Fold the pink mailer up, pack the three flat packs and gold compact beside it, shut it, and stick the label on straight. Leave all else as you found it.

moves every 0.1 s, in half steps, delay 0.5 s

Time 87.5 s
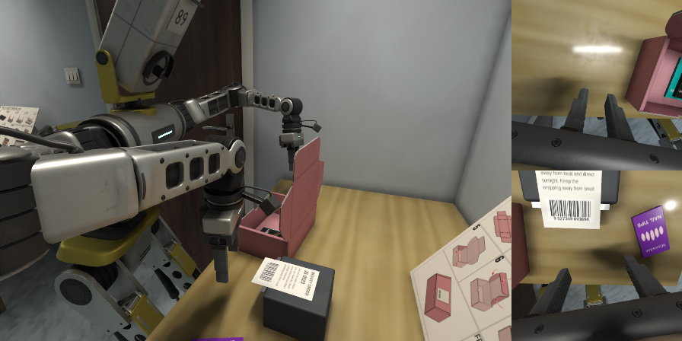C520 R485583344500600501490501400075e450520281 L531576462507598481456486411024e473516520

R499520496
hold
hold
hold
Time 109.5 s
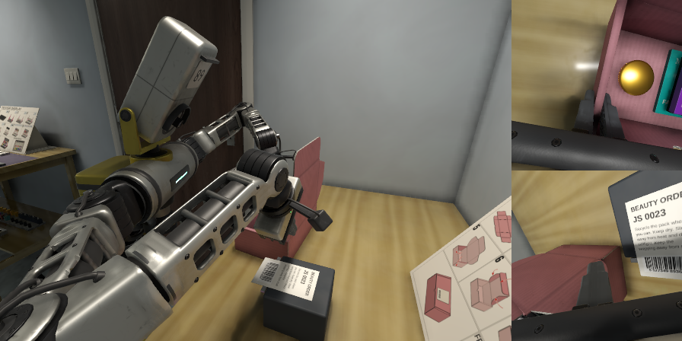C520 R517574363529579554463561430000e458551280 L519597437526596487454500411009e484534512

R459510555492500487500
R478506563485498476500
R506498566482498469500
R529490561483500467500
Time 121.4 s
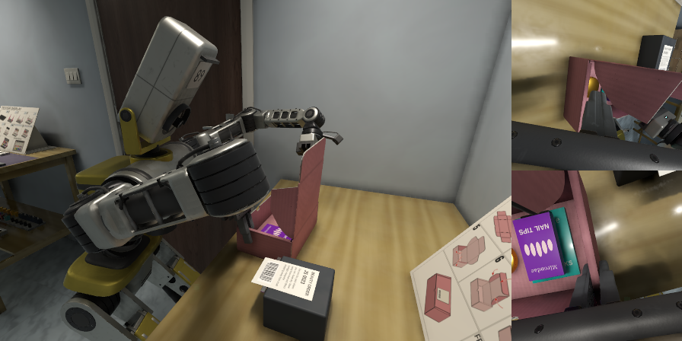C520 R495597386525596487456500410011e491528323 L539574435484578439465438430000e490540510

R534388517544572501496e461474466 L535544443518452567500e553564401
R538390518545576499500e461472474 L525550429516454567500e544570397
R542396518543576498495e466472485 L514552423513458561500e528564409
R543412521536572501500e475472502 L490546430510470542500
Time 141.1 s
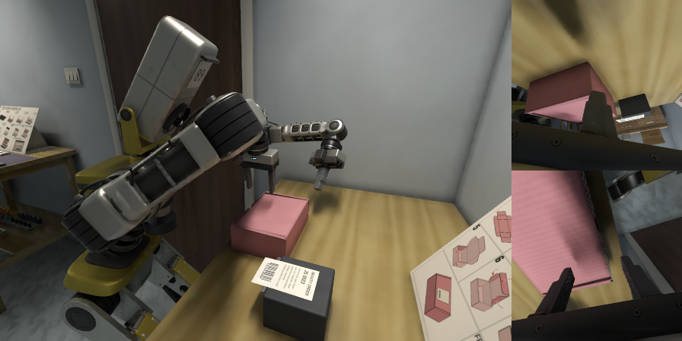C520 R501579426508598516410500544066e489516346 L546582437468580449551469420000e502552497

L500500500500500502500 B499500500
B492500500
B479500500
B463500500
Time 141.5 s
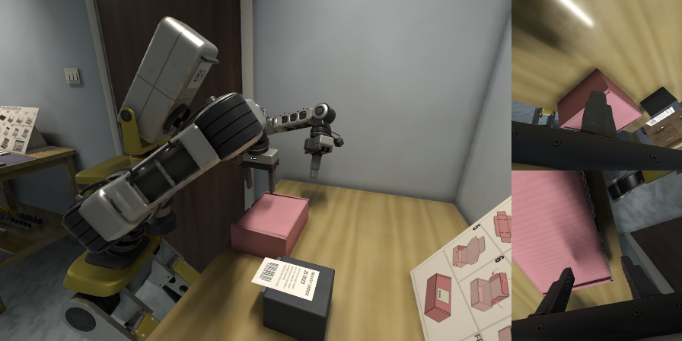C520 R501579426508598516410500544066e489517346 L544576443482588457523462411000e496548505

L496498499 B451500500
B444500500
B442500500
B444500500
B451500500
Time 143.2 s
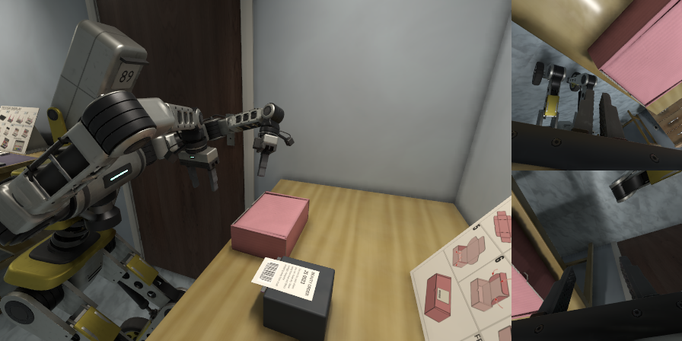C520 R458579428510598514410503544062e444515348 L501577447481589458519461410010e454548507

R549492378478498456495e453496434 L536496487495576465505e513494468
R547494378476498456500e458508433 L536496487495576465500e512494472
R549496378476498456497e464520432 L538496488497576463505e510494473
R552502384480498459500e479542428 L539496486497576463500e508496475
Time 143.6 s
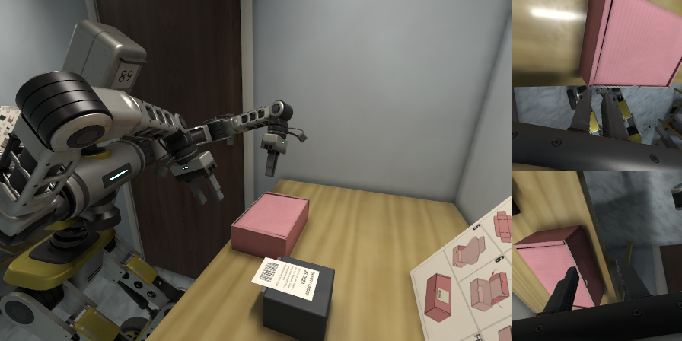C520 R469577400544590499417541539052e435509332 L509576444482592466454462420015e460547498

R554516399483498463500e500578419 L534496487497572467500e507496479
R553540431487500476500e523588441 L521500493497546479500
R548556463e535576471
R530538488e526544492
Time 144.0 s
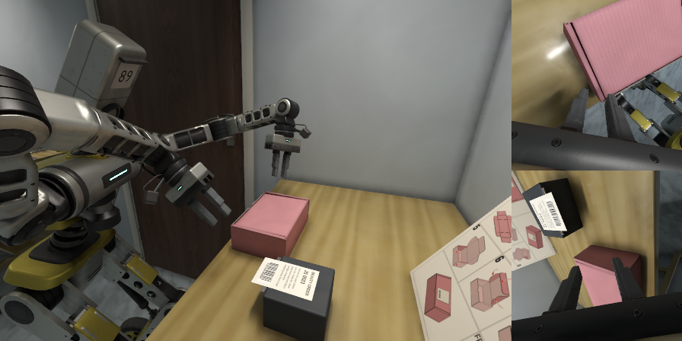C520 R480576374570570487435571528043e425508317 L517575442489595472411478460025e463545490

R509514497
R500500500500500498500
hold
hold
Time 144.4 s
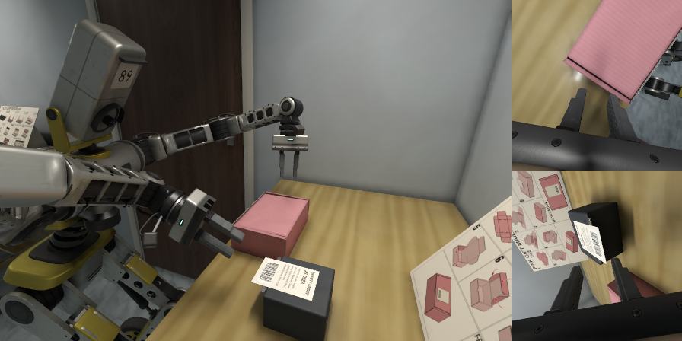C520 R491580353586548481455587518040e424522302 L524574439497596473400499506030e464544486

R515502496
R531502493
R538504492
R535502493
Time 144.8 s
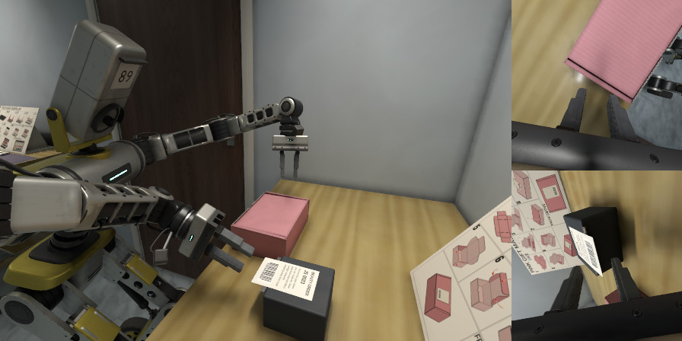C520 R495585352586547481456588518040e427527301 L524574440498596473400500507030e464545486

R521500497500500500500
R508500499
R500500500
hold
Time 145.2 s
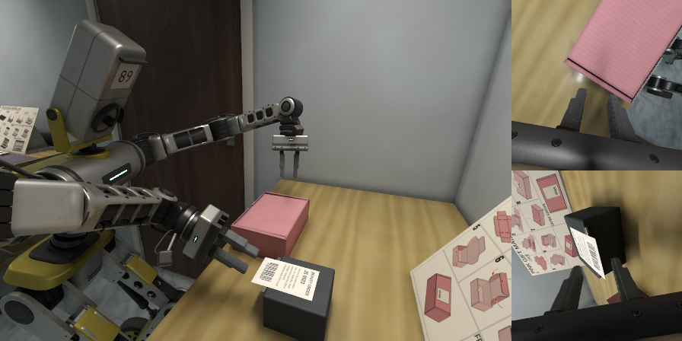C520 R498585351586547480456588518040e428528301 L524574440498596473400500506030e464545486

R500500500500500500480
hold
R500500500
hold
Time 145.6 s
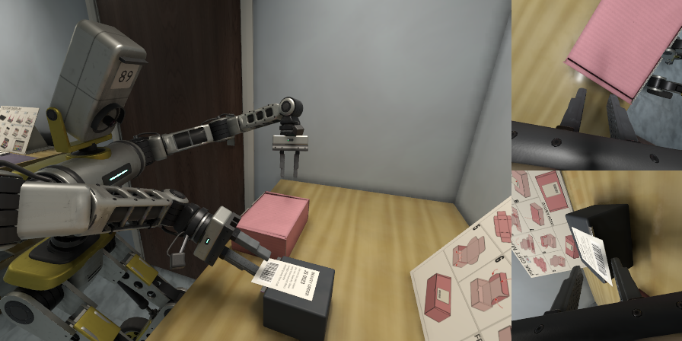C520 R503585350586547480456588518040e429529301 L524574440498596473400500506030e464545486

R500500500500500500479
hold
hold
hold
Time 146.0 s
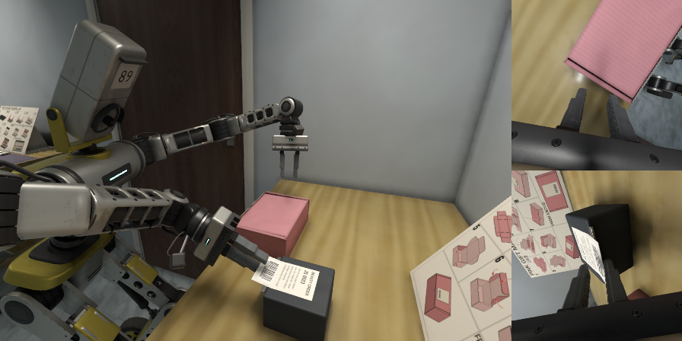C520 R503585350586547480456588518020e429529301 L524574440498596473400500506030e464545486

R496464501e484476502
R491428505e469460501
R488408514e467454505
R492418527 L500498500
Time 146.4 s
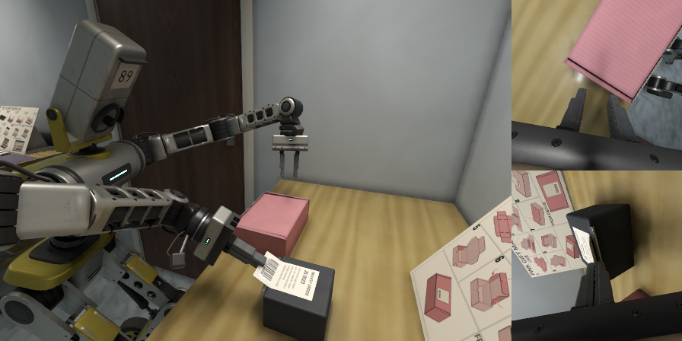C520 R503585350586546480457588518000e429529301 L524574440498596473400500506030e464545486

R499444562500502500500
R501472597
R503492616500502500500e561466606
R502500620500502500500e558472614
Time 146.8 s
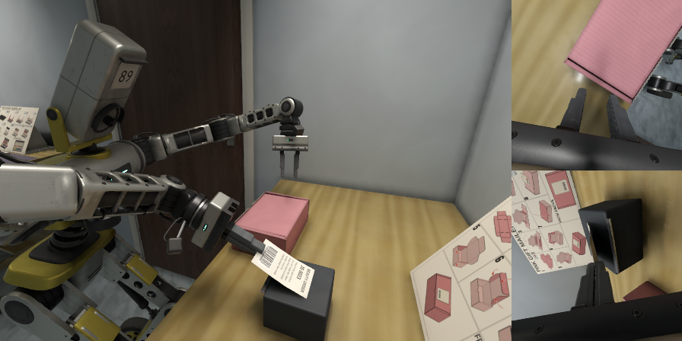C520 R502575351586547480456588518000e426525301 L524574440498596473400500506030e464545486

R502500622e551484615
R502500620e542494613
R502502620
R503504614500502500500
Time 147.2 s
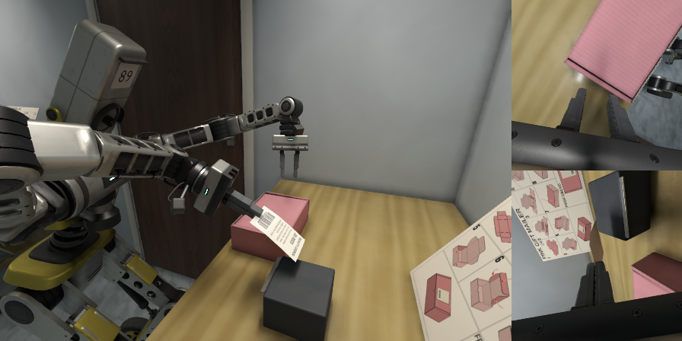C520 R501565366586547480456588518000e429516311 L524574440498596473400499506030e464544486

R501520585
R500534553
R501526522
R499510506
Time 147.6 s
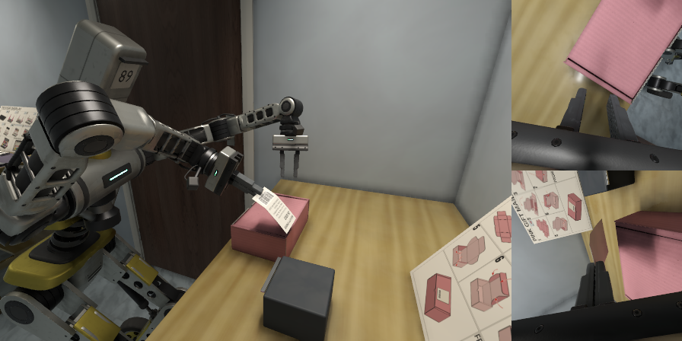C520 R501565389586547479456588518000e439512335 L524574440498596473400500506030e464544486

hold
hold
hold
hold
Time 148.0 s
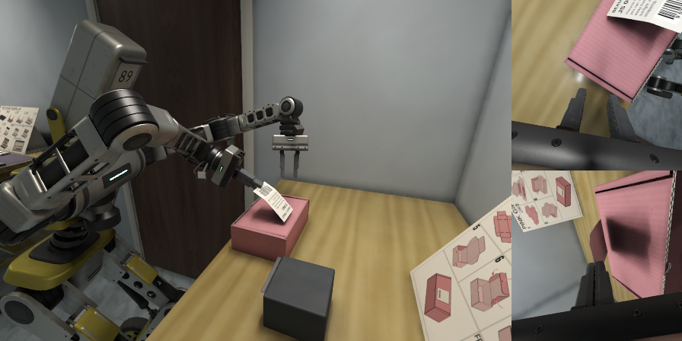C520 R501570408585547478456588519000e444516354 L524574440498596473400500506030e464544486

R495524503 L489504464500510500500
R491546507 L479506428498520498500
R489552506 L475506411496524497500
R489546506 L476506416496522499500
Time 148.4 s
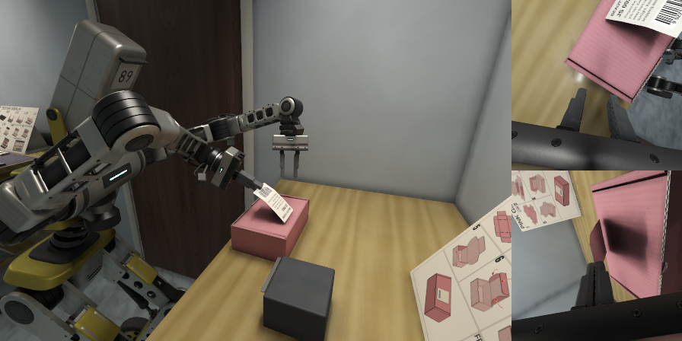C520 R501570408585547478457588519000e445516355 L524574440498596473400500506030e464544486

R491538505 L476506416496522499500
R493530503 L476508417496522497500e506498458
R496520501 L476514419496522497500
R498514500 L477522426496520497500
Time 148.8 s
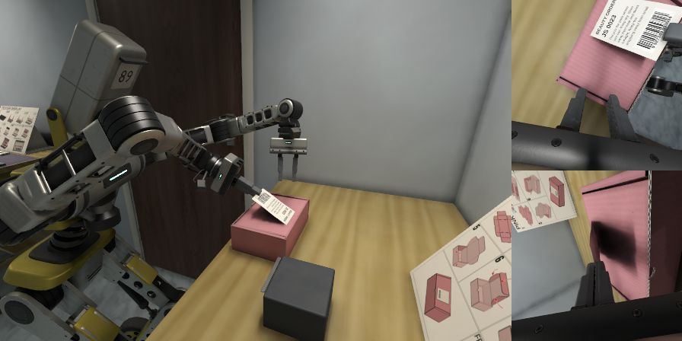C520 R500577409585547478456588519000e446518357 L521575430496596473401501516030e465545483

L485542451498514500500
L493556481
L500548498
L502528500
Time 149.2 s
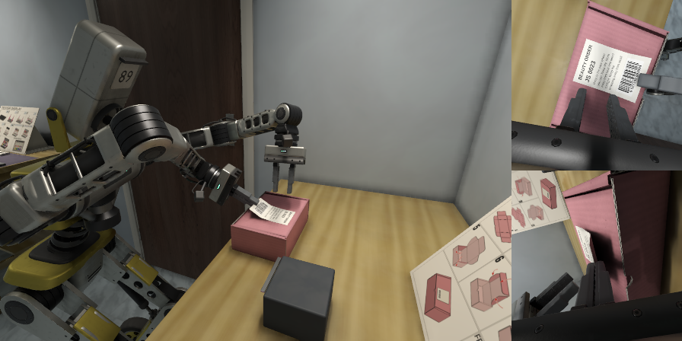C520 R499584410585547478457588519000e448522359 L516576412493595471405502532030e468546474

L500520500
L500518500
L500518500
hold
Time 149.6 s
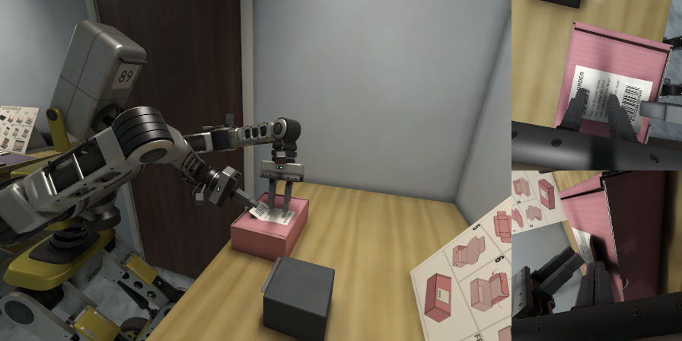C520 R498585410586547478457588519000e449523360 L513584403490595471408503540030e469550468

hold
R500494502500500500516
R496488501500500500521
R485488504
R470494510500498500505
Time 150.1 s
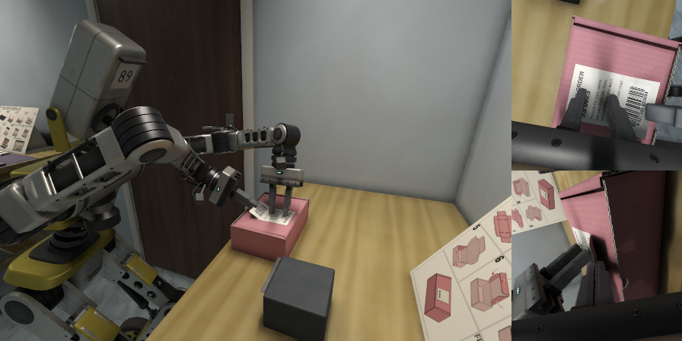C520 R498585410585547478456588519000e449523360 L513588403491595470408504539030e469552469

R472496508
R471494508 L500514500
R460476512e484478514 L500496500
R447456514 L498476502
R441444515 L483460507
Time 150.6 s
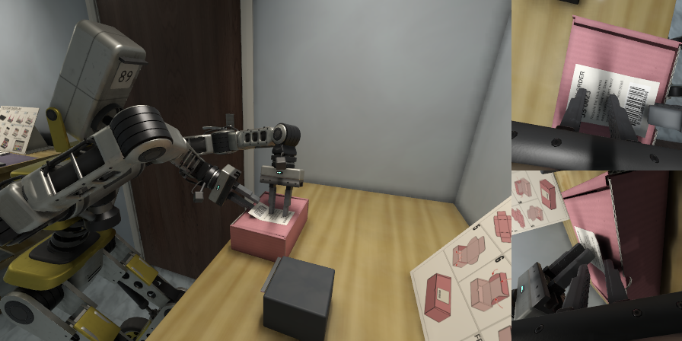C520 R498584410585547478457588519021e448522360 L513588403491595470408503539030e469552469

R443448514 L468462513e493480533
R466468511 L461486518
R487490504 L463508519
R500500500 L476528511
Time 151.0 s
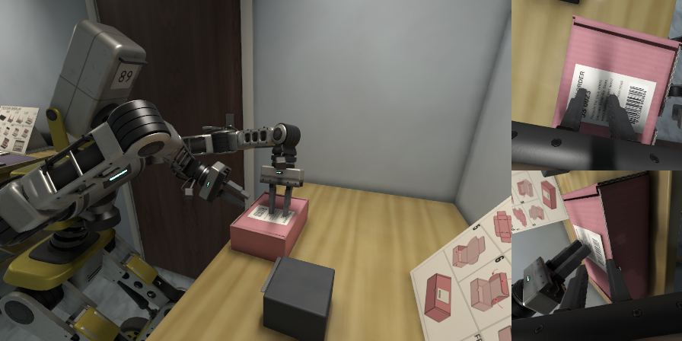C520 R490581412586547479457588519026e446519362 L513588403490595471408503539030e469552469

L491534503
L500530500
L500522500
L500516500
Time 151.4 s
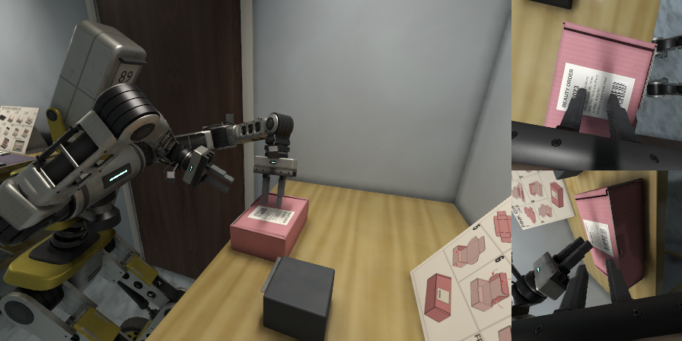C520 R479571415586547479457588519026e442513363 L507581406491595471408503539030e468549475

L500518500
hold
hold
hold
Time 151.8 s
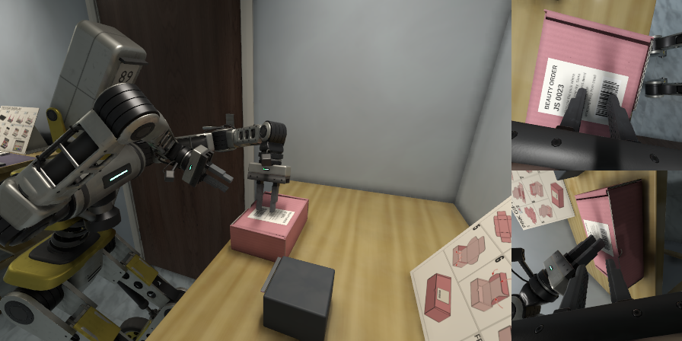C520 R479571415586547478457588519026e441513363 L504588407491595471408503539030e468553479

hold
R504500501
hold
hold
hold
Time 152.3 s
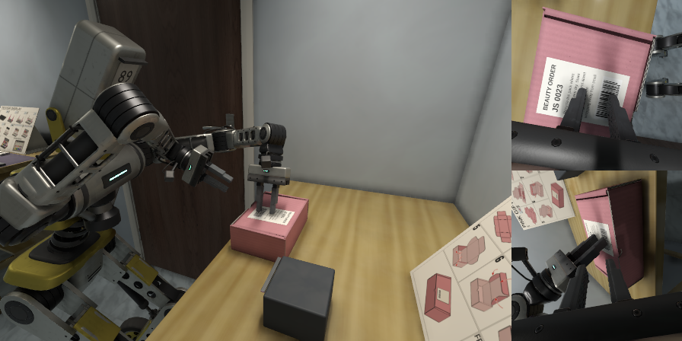C520 R479571415586547478457588519026e442513363 L504588407491595470408504539030e468554479

L500490500
L500460502502498500503
L498436516502492500500e495460503
L495434534504484501505
L493446560508470501500
L490456579510458501505
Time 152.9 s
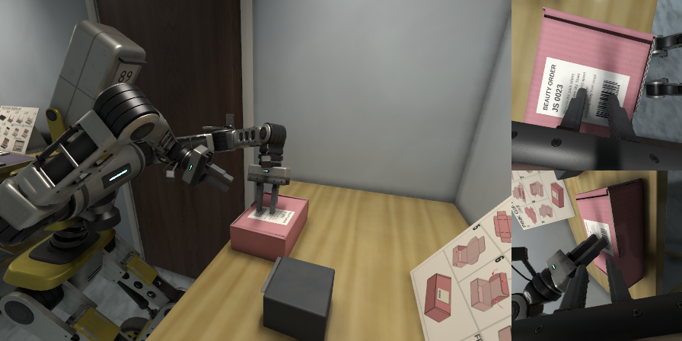C520 R479571415586547478457588519026e442513363 L504588407491595470408503539030e468554479

L488462591512454502500
L488464593512454502504
L488462591512452502500e467474558
L488462591512452502505e466474551
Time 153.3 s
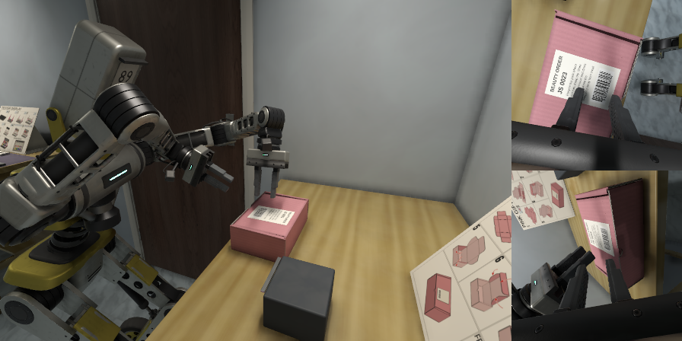C520 R479571415586547478457588519026e442513363 L504576412493596472405502531036e466547481

L488464591512454502500e463470547
L489468585512456504500e461468541
L492478553508472501500
L497492518
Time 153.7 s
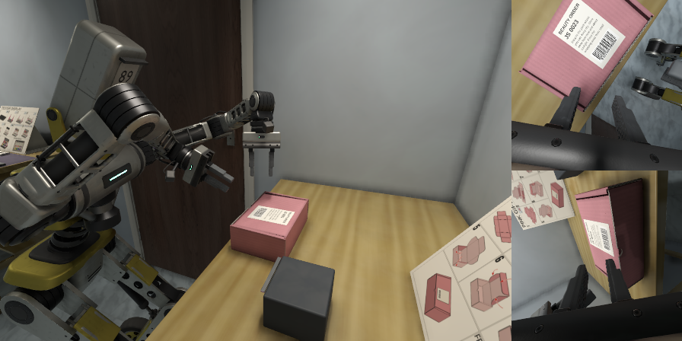C520 R479571415586547479457588519026e442513363 L501569429500598478400500502045e461543494

hold
hold
hold
hold
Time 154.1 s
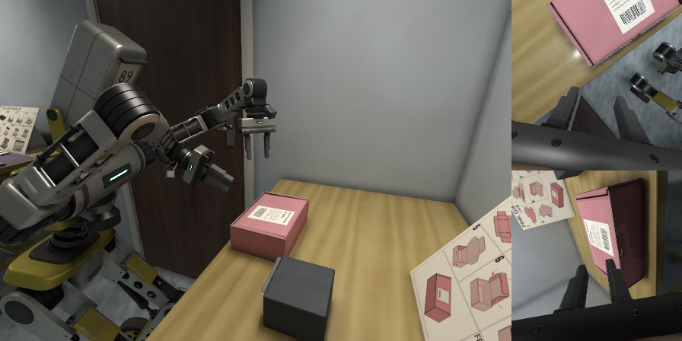C520 R479571415586547479457588519026e442513363 L499561448504599487406500467050e453537504

hold
hold
hold
hold
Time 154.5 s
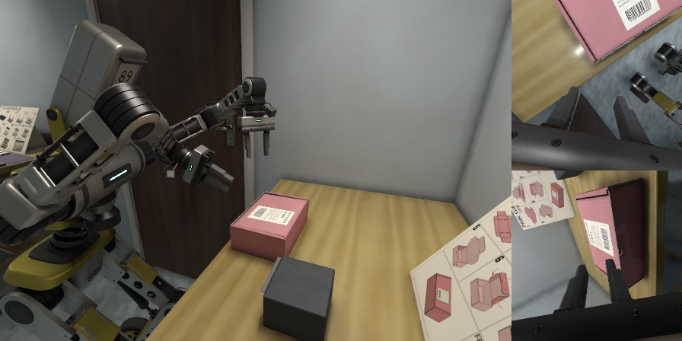C520 R479571415586547478457588519026e442513363 L498560450505599489407501463050e452536505

hold
hold
hold
hold
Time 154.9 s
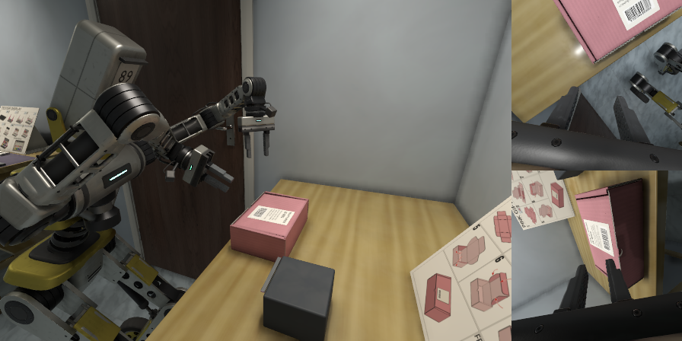C520 R479571415586547478457588519026e442513363 L498560450505599489407500463050e452536505

hold
hold
hold
hold
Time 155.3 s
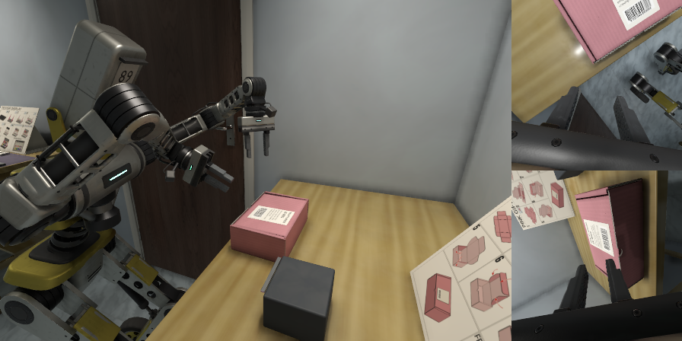C520 R479571415586547478457588519026e442513363 L498560450505599489407500463050e452536505

done
